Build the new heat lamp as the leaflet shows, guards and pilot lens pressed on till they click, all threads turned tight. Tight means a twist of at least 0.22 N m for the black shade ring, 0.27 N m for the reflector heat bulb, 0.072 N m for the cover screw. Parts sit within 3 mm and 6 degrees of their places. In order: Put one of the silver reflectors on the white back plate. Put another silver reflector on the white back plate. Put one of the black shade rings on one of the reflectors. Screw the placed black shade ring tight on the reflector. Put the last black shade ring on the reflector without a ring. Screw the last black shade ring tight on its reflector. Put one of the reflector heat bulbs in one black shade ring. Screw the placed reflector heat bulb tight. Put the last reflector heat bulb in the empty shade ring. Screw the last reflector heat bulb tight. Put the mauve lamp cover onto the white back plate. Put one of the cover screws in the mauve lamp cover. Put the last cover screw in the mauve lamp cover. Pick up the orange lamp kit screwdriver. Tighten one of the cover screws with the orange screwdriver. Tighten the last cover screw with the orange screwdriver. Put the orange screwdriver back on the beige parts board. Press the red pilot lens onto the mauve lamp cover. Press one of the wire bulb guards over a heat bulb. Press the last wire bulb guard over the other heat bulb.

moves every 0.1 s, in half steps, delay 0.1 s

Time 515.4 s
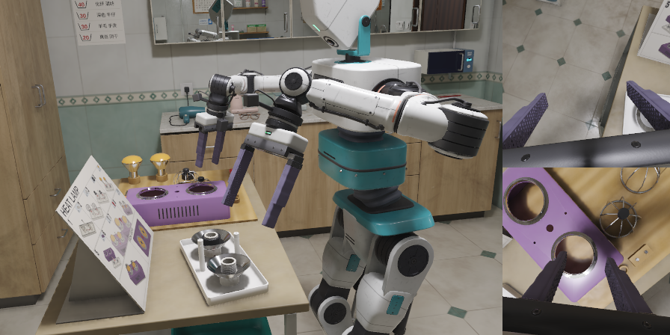C518 R456620630476597508564510576063e492564694 L491597465459587471442500582128e586556456

R483500603507482506500
R483504601507480506500
R481506603507480506500
R479508602507480506500
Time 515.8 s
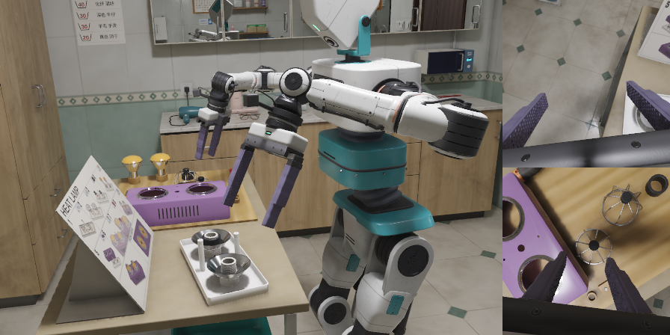C518 R452620656469595508550509586063e512563714 L491597465459587471442500582128e586556456

R479512600505478505500
R477516600504478507500
R477520600506478508500
R476524597507478506500
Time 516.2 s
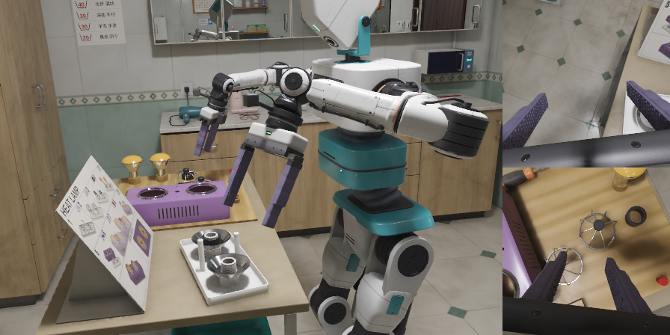C518 R447623676464593506536508593063e525561721 L491597465459587471442500582128e586556456

R475530595506476508500
R474536590508476508500
R472544588508476508500
R470550579506474510500
